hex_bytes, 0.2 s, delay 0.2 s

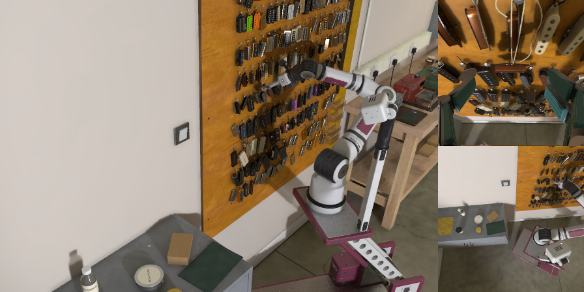R 256 859 1931, -56 57 60, 68 -8 73, 102. Camera 1381, 1 53 85, 100 -1 0

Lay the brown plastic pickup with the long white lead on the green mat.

8067EB8ED7F87FF7F5275
